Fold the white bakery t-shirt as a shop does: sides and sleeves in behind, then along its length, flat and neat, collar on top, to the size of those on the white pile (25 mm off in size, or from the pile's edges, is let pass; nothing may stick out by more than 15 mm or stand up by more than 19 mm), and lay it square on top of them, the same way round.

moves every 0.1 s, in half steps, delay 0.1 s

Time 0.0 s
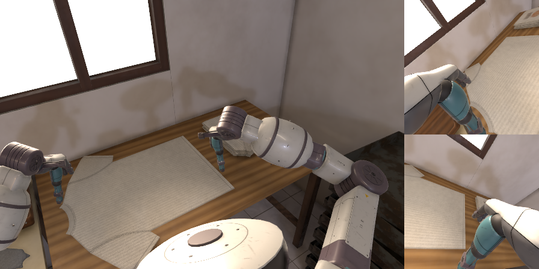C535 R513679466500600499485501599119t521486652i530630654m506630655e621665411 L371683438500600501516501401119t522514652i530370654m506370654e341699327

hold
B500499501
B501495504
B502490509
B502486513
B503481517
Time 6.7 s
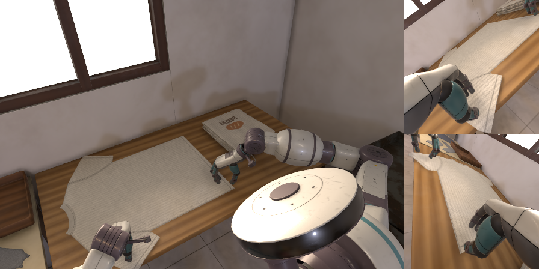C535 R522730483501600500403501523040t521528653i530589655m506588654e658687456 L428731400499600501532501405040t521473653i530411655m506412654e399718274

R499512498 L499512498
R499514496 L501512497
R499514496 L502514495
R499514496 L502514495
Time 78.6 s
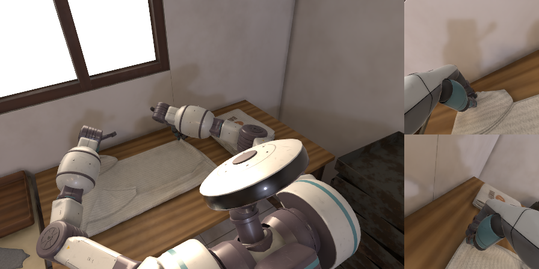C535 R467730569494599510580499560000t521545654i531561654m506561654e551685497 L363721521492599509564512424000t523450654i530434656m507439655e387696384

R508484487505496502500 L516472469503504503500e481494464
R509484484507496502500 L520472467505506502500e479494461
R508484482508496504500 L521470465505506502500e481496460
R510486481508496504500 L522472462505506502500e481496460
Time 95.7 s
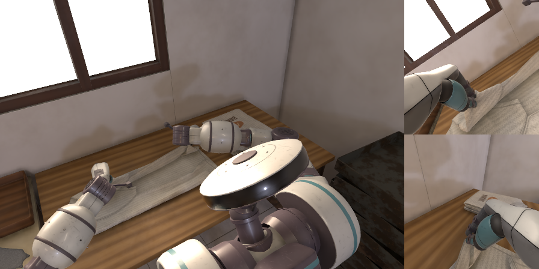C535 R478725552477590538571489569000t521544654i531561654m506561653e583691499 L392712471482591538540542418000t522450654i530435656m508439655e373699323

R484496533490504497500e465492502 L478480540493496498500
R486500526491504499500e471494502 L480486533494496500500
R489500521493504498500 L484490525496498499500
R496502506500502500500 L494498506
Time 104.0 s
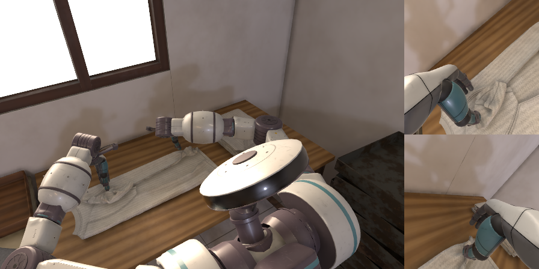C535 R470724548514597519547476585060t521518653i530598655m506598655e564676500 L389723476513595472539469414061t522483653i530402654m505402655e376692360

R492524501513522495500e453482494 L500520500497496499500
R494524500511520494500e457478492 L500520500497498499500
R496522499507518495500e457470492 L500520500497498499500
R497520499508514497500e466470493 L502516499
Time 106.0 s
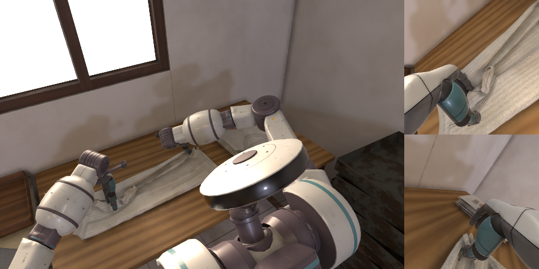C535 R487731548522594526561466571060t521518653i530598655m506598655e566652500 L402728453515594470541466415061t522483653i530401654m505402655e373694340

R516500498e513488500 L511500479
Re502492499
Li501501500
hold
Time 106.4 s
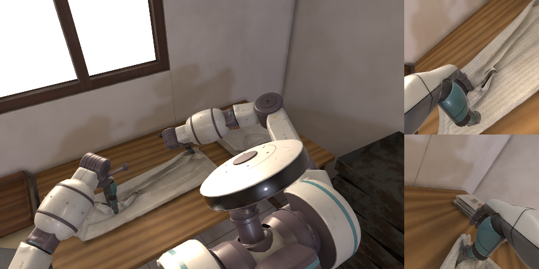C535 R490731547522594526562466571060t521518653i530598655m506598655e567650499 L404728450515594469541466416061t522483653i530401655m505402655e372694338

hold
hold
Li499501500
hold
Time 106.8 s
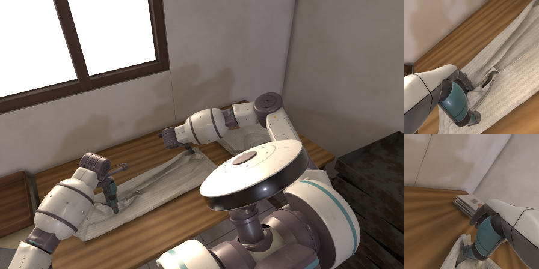C535 R489731547522594526562466571060t521518653i530598655m506598655e567650499 L404728450515594469541466416061t522483653i531402655m505402655e372694338

R500496500498496501500 L499498503503500501500
R499486498496490501500 L497490503507500502500
R499478498493486505500 L497484503510500505500
R499474496489482506500 L497480503513500506500e498490484
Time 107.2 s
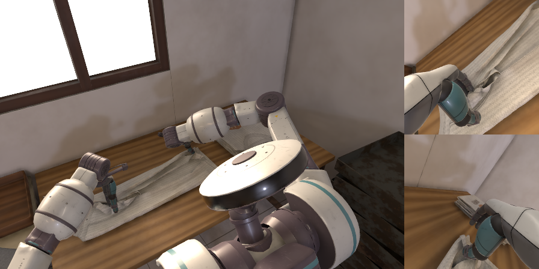C535 R489729547520595525558468575060t521518653i530598655m506598655e569649499 L403727451514595472542469415060t522483653i530402655m505402655e372694338

R500470494489478506500 L496476506515500507500e498486482
R499470492488476507500 L494474506516498509500i500499500
R499472492488474507500 L496474506516498509500
R497472491488474507500 L498472505518500508500
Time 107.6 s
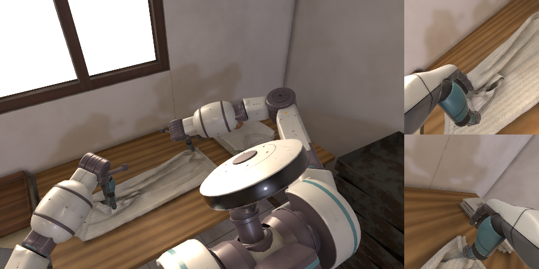C535 R488722545512598519544478587060t521518653i530598655m506598655e581644499 L402721453507599485544483412061t522483653i530402655m505402655e372691333

R498474488488476507500 L497474503517502506500
R500478487488478507500 L496476501515500507500
R498482490489480506500 L499478503513500506500
R499486492491482505500 L501482502510500505500
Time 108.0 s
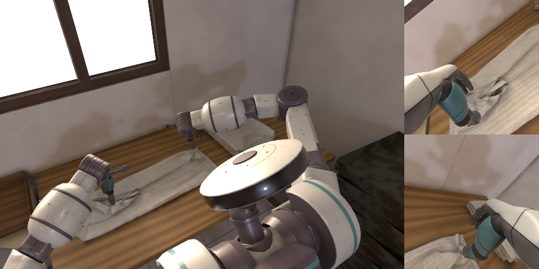C535 R487717542505599512529488595060t521518653i530598655m506598655e590643498 L401715454502600496544496410061t522483653i530401655m505402655e371690329

R501490496493488505500 L498488501508500504500
hold
R499500498
hold
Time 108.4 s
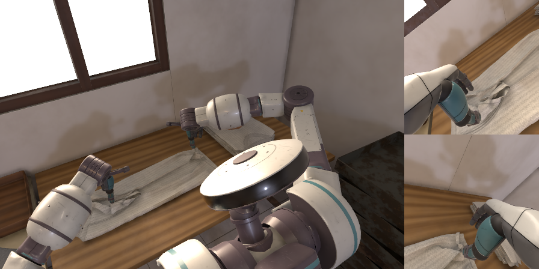C535 R487716541502600509524491597060t521518653i530598655m506598655e593643498 L401714454500600500544500410061t522483653i530401655m505402655e371690327

hold
hold
R502502499500496500500t500503500i500498500m500497499e506494498 L499500504497496499500t500498500i500502500m500502500
R501504497498490501500t500506500i500495500m500494499 L498500507494494496500t500494500i500505500m500505500
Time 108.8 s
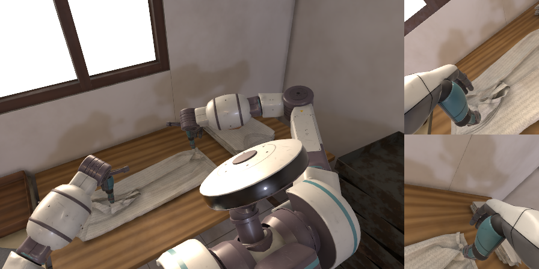C535 R487716541502600509524491597060t521518653i530598655m506598655e593643498 L401714454500600499544499410061t522483653i530401655m505402655e371690327

R501506497498488501500 L497502510494492494500t500491500i500509500m500505500
R501508497498486501500t500505500i500495500m500495500 L498502511492492495500t500496500i500505500m500505500
R501506496497484499500t500504500i500495500m500496500 L498506511491490493500t500497500i500505500m500505500
R501506496497482499500t500504500i500495500m500496500 L496506512489488493500t500497500i500503500m500505500
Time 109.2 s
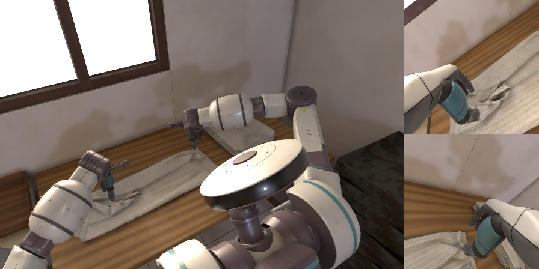C535 R488718541502600508514492599048t521524653i530593655m506592654e596643498 L401714456505600494549492413047t522476653i530409655m506408655e371691332

R500508494498482501500t500502500i500498500m500499500 L496508512488488491500
R500510494496480501500t501510498i500494499m500497499 L498510511488488491500t500501500i500501500m500501500
R502510495496478501500t500500499i500499500m500501500e524500496 L498514511488488491500t500496499i500504499m500502499
R502508495496478501500t500506499i500496499m500498500e524502496 L498516511486486490500t499500500i500501500m501500500
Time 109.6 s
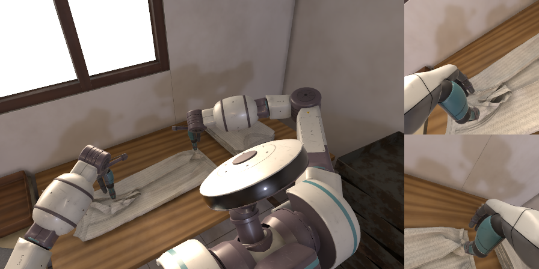C535 R488720539501600505497495600036t522531652i530586654m506588654e602644497 L400717459514598486557480420042t522474653i530412654m506412654e372692341

R500508494498480501500t499496501i500502501m500500501e522504496 L496518508486486490500t500499500m500501500
R502512493497480499500 L498520507486486490500t500496500i500502500m500501500e503500525
R502510495496478499500 L496522506488486491500t500499500i500499500m500499500
R501508496496480501500 L498520505488488491500m500499500
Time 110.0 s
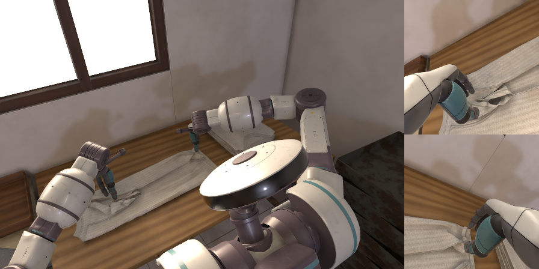C535 R488722538501600503481497598040t521528653i530588655m506588655e606645496 L400721460524595478563468430037t522471653i530414654m506413654e373692347

R501510496496482501500 L501524504488488491500
R501508496498482501500 L499524503489490493500
R501506496498484501500 L498524501489490493500
R501506496498486501500 L498522501491490493500
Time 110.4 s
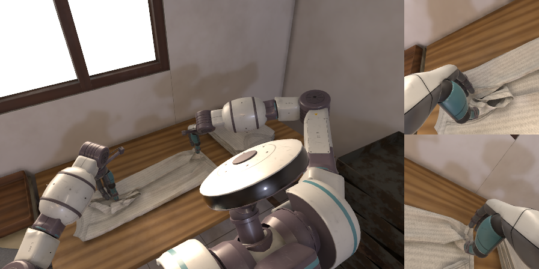C535 R488724537500600501468499595040t521528653i530589655m506588655e610647496 L400726460531591472566458438040t521472653i530412654m506412654e374694351

R501504497498486501500 L498520501494492494500
R501504497498488501500 L500518500494494496500
L500510500
L500504500
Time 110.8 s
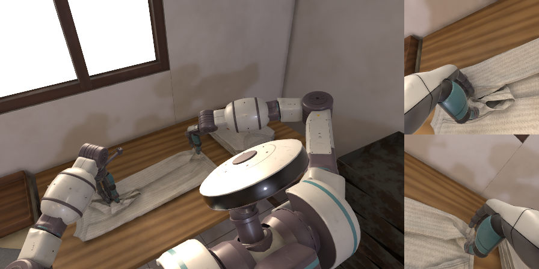C535 R488724536500600500461500592040t521528653i530589655m506588655e612648495 L400729460536588470568453443040t521472653i530412654m506412654e375696352

L500500500500500500500
hold
R500502500
R500504500
R499508498500502500500 L502502499
R499510498
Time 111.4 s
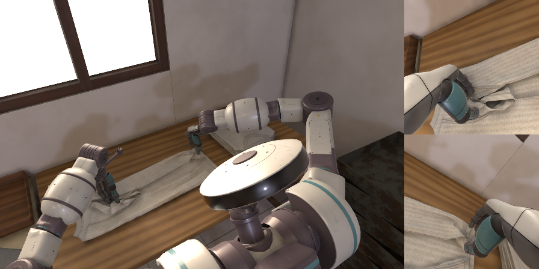C535 R488725536500600500461500592040t521528653i530589655m506588655e612649495 L400729460536588470568453443040t521472653i530412654m506412654e375696352

R497512499500502500500 L503504497
R497514499500504500500 L505504496
R499514496500504500500 L506502494
R499514496500504500500e494500502 L508500493
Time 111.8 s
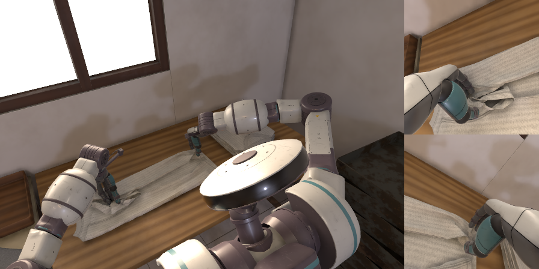C535 R488728536500600500463500593040t521528653i530589655m506588655e611650496 L401730459536588470568453443040t521472653i530412654m506412654e375696351

R499514496500504500500e490496502 L512500491
R499514498500504500500e494502502 L513500489
R499516498e494506502 L512504487
R497508499500502500500e494504502 L510498492
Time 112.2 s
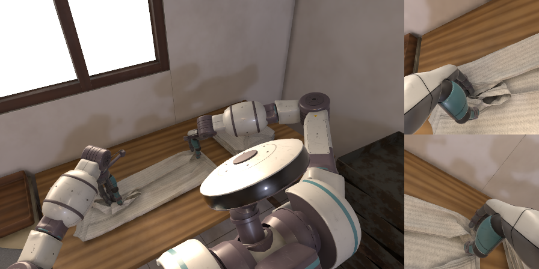C535 R487731535500600500466500594040t521528653i530589655m506588655e609650496 L404730457536588470568453443040t521472653i530412654m506411654e375696350

R499508496500504500500e494504502 L510500492
hold
R500502500
L500502500
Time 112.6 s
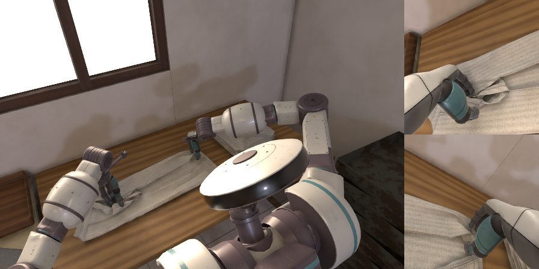C535 R487732535500600500467500595040t521528653i530589655m506588655e609650497 L405730456536588470568453443040t521472653i530412654m506411654e375696349

hold
Rt500502500i500497500m500498500 Lt500499500i500501500m500502500
Rt500506500i500493500m500495500 L498500501t500496500i500504500m500505500
Rm500495500 L497502503
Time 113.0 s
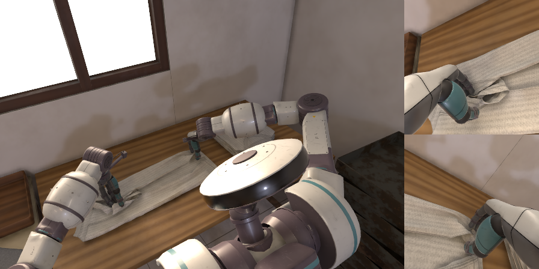C535 R487732535500600500467500595038t521528653i530587655m506587655e609651497 L405730456536588470568453443039t521472653i530412654m506412654e375696349

Rt500505500i500493500m500495500 L495502504t500496500i500504500m500505500
Rt500504500i500493500m500495500 L495502504t500497500i500504500m500505500
Rt500504500i500493500m500495500 L495502504t500497500i500504500m500505500
Rt500504500i500493499m500495500 L497502503t500497500i500504500m500505500
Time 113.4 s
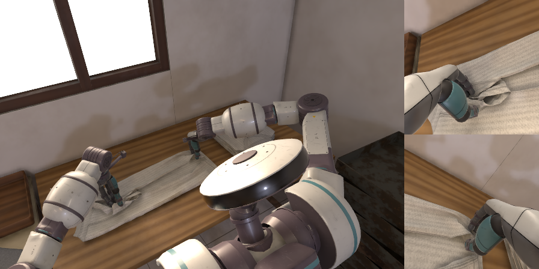C535 R487732535500600500467500595024t521535653i530578655m506581655e609651497 L404731457536588470568453443028t522467653i530418654m506419654e375697350

R499500503t500504500i500493499m500495500 L497504503t500497500i500504500m500505500
Rt500505500i500494500m500495500 L495504504t500497500i500504500m500505500
Rt500505500i500495500m500495500 L495502504t500497500i500504500m500505500
Rt500505500i500495500m500495500 L495502504t500496500i500505500m500505500
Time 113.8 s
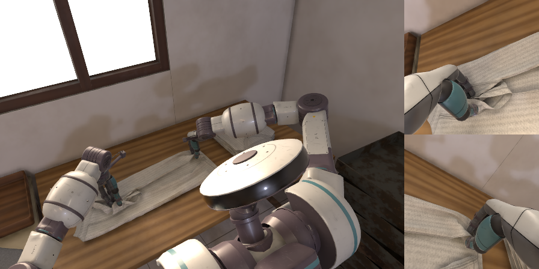C535 R487732535500600500467500595012t522540653i530570655m506575655e609651497 L403731458536588470568453443020t522464653i530423654m506425655e375697350

Rt500505500i500494500m500495500 L495502504i500505500m500505500
Rt500505500i500495500m500494500 L495502504t499496500i500505500m500505500
Rt500505500i500494499m500494500 L495502504t499496500i500505500m500505500
Rt500505500m500494500 L497502503t500496500i500505500m500505500
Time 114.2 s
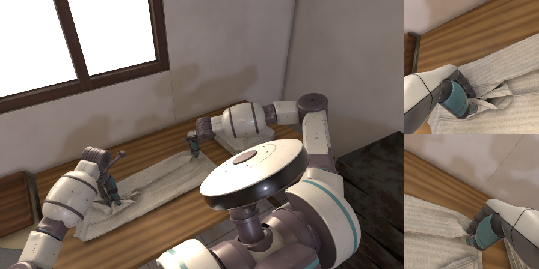C535 R487732535500600500467500595001t522545654i530565655m506568655e609651497 L402732459536588470568453443010t522460653i530428655m506431655e375697351

Rt500506500i500496499m500494500 L498502501t500496500i500505500m500506500
Ri500497499m500495499 Lt500496500i500505500m500506500
Rt502515495i499490496m500495497 L500500500t500496500i500505500m500505500
Rt503528489i498481492m501492495 Lt500495500i500506499
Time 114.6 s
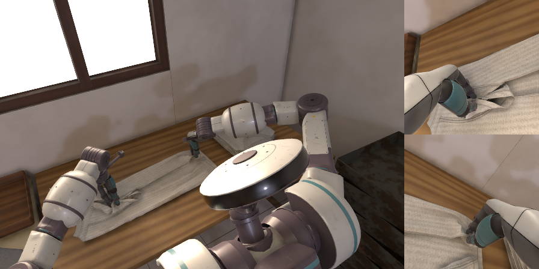C535 R487732535500600500467500595000t521547655i530564655m506562655e609651497 L402732459536588470568453443000t521455653i530434655m506437655e375697351

Rt505537484i498475489m501489494 Lt500495500
Ri499475489 Lt500494500
Lt500493498i500505498m500503498
Lt502480493i499514495m501507496
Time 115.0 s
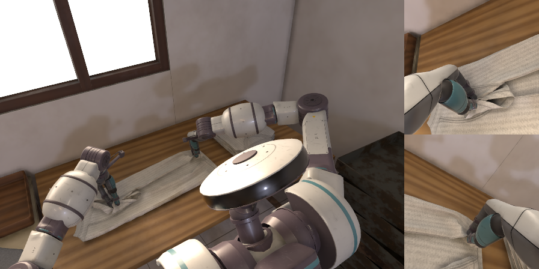C535 R487732535500600500467500595000t520548654i530563655m505561654e609651497 L402732459536588470568453443000t521454654i530436655m506438655e375697351

Rt505536484m502490495 Lt504469487i499522491m501511494
Lt504465484i498524489m501512493
hold
Lm502511494
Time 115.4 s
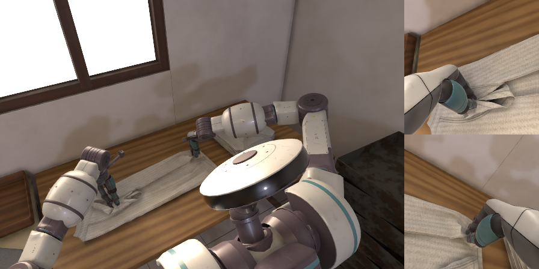C535 R487732535500600500467500595000t521549654i531562655m505560654e609651497 L402732459536588470568453443000t521452653i529438655m504441654e375697351

Lt504467485m503508495
hold
hold
hold
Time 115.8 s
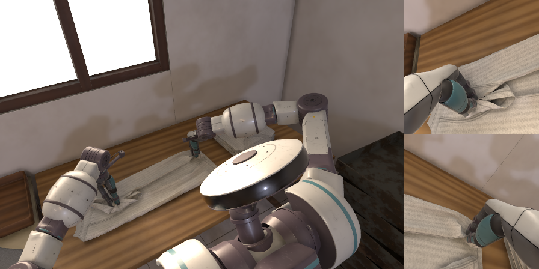C535 R487732535500600500467500595000t521549654i531562655m505560654e609651497 L402732459536588470568453443000t523451653i531438655m508441654e375697351

hold
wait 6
R499496503 L498486501
R499490504497498499500 L499470503501500502500
R500484506 L498458505
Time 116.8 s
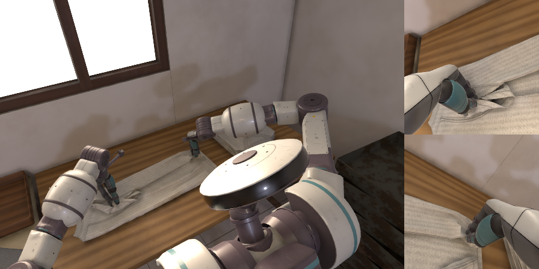C535 R487731535500600499467501594000t521549654i531562655m505560654e609650497 L401729459536589470568454443000t523451653i531438655m508440654e375696351

R501484508497498499500 L496456506503502501500
R500484511497498499500 L495454508503502501500e497476510
R498484511497498499500 L493454511501502504500e497472514
R497482514496498499500 L491450516501502504500e496460518
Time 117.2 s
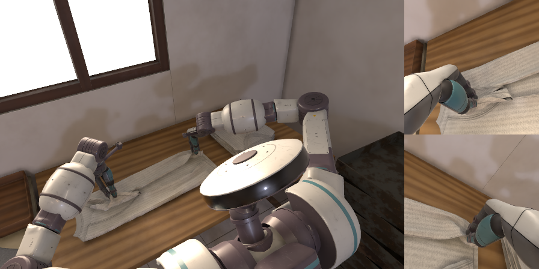C535 R487728537501600497465503594000t521549654i531562655m505560654e608649496 L400719461534590471568456442000t523451653i531438655m508440654e374691354

R495482517495498498500 L488450519503502501500e495450517
R494482519 L485448523503502503500e499456520
R494484519497498499500 L482452526503502503500e503470525
R494486524495498498500 L481454530503502503500
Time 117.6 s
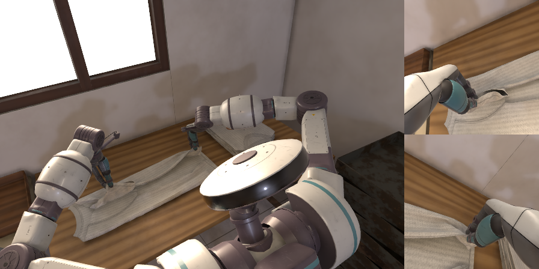C535 R486724541503600494464506593000t521549654i531562655m505560654e607648497 L397708466532591472568458440000t523451653i531438655m508440654e374682358

R491488527495498498500 L479454535503502503500
R489490528496498499500e482492502 L476458540504502505500
R488490530496498499500 L475462541504502505500
R488490532495498498500 L474464546503502503500
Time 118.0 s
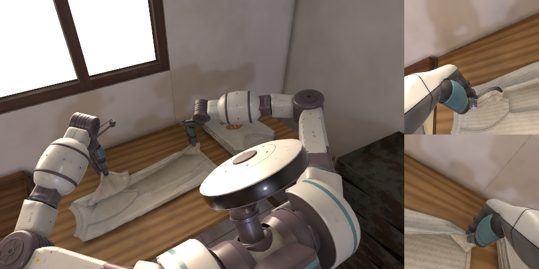C535 R483721547504599490463510592000t521549654i531562655m505560654e602646497 L392699474529592474568461438000t523451653i531438655m508440654e376677366

R488494532495498498500 L471468549503502503500
R486496533496498499500 L470474551506502504500
R484498533497498499500 L470480551506502504500
R484500533497496497500 L468486552504502505500
